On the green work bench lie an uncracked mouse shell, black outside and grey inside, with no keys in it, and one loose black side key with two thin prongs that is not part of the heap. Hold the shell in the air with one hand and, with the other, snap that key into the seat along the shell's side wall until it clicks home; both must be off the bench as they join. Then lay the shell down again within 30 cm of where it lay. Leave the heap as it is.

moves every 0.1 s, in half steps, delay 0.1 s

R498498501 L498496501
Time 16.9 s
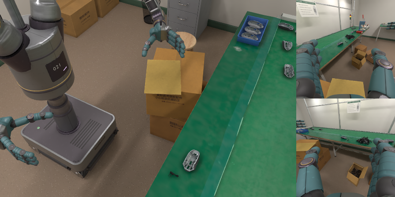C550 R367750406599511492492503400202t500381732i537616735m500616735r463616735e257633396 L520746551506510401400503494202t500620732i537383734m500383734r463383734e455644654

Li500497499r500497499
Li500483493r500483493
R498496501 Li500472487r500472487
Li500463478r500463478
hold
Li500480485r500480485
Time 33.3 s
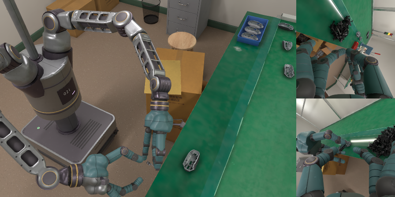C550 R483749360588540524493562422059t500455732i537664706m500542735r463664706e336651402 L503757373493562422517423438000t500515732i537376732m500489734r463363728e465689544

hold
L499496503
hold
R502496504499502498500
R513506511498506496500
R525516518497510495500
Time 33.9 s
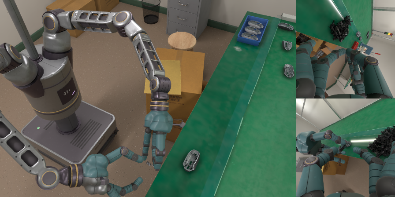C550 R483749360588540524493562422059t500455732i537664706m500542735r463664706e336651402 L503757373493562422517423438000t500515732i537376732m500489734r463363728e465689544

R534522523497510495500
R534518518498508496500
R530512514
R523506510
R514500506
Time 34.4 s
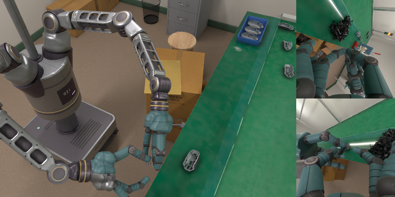C550 R491754363591538518490561421059t500455732i537664706m500542735r463665706e337655400 L503757373493562422517423438000t500515732i537376732m500489734r463363728e465689544

hold
hold
Rt500503500m500496499
Rt500505500m500494499
Rt500505500m500494500
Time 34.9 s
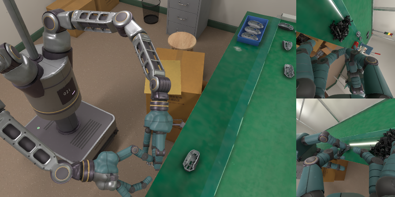C550 R493754363591538518490561421058t500455732i537664706m500541735r463665706e338655400 L503757373493562422517423438000t500515732i537376732m500489734r463363728e465689544

Rt500505500m500495500
Rt500505500m500496500
Rt500505500m500495500
Rt500505500m500495500
R499496503t500505500m500495500
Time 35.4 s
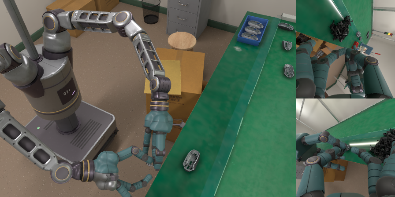C550 R493754363591538518490561421043t500462732i537664706m500533734r463665706e338655400 L503757373493562422517423438000t500515732i537376732m500489734r463363728e465689544

Rt500501500m500495500
Rt500499500m500495500
Rm500495500
Rm500495500
Rm500495500
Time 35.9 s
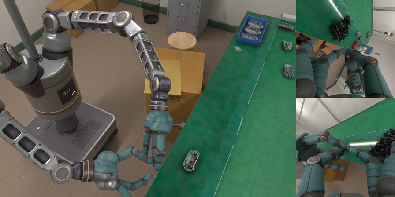C550 R493754363591538518490561421034t500463732i537664706m500525734r463665706e338656400 L503757373493562422517423438000t500515732i537376732m500489734r463363728e465689544

Rm500495500
Rm500495500
Rm500495500
Rm500495500
Rm500495500
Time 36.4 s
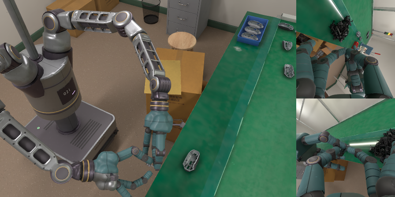C550 R493754363591538518490561421027t500463732i537664706m500518735r463665706e338656400 L503757373493562422517423438000t500515732i537376732m500489734r463363728e465689544

Rm500495500
Rm500495500
Rt500501500m500499500
Rt500506499i500497503m500493497r500497503
Rt500503500i500500501m500498500r500500501
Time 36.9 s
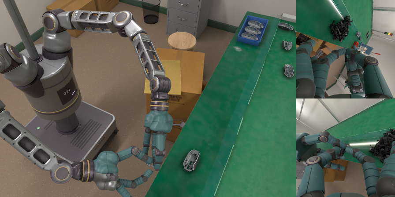C550 R493754363591538518490561421020t500463732i537664706m500511735r463665706e338656400 L503757373493562422517423438000t500515732i537376732m500489734r463363728e465689544

Rt500503499i500499501m500496499r500499501
Rt500510497i500495505m500487494r500495505
Rt500518494i500491508m500475487r500491508
Rt500519493i500489509m500475486r500489509
Rt500517494i500488509m500479490r500488509
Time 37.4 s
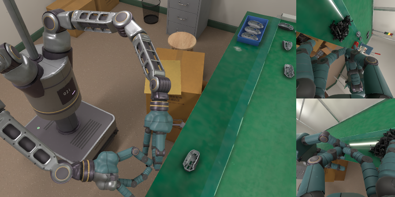C550 R493754363591538518490561421000t500471730i537659712m500499729r463659712e338656400 L503757373493562422517423438000t500515732i537376732m500489734r463363728e465689544

Ri500489508r500489508
Rt500516494i500493505r500493505
Rt500517494i500492505r500492505
Ri500493504r500493504
hold
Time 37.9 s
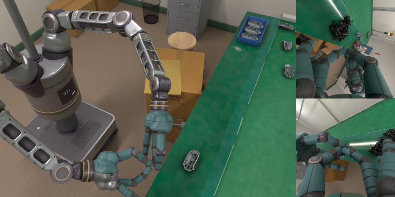C550 R493754363591538517490561421000t500473730i537644723m500497729r463644723e338655400 L503757373493562422517423438000t500515732i537376732m500489735r463363728e465689544

Ri500494503m500480489r500494503
Ri500493504r500493504
hold
Ri500494503r500494503
hold
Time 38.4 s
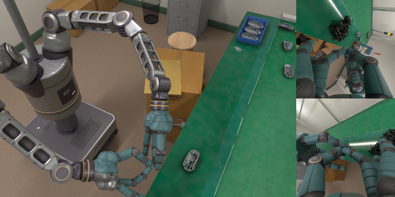C550 R493754363591538517490561421000t500473730i537632729m500498729r463632729e338655400 L503757373493562422517423438000t500515732i537376732m500489735r463363728e465689544

hold
Ri500497501r500497501
hold
Ri500497501r500497501
Ri500497501r500497501
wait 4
Lt500496499m500506498r500497498
Lt500501500m500501500r500499500
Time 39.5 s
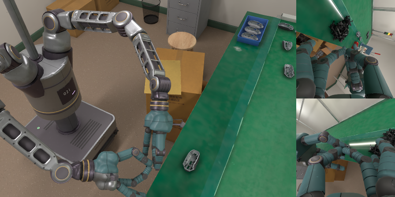C550 R493754363591538517490561421000t500473730i537624732m500498729r463624732e338655400 L503757373493562422517423438000t500515732i537376732m500489735r463363728e465689544

Lm500499500
Lt500502500m500499500r500499499
Lt500502500m500498499r500500501
Lt500503500i500497499m500497499r500498499
Lt500506500i500481491m500494499r500487491
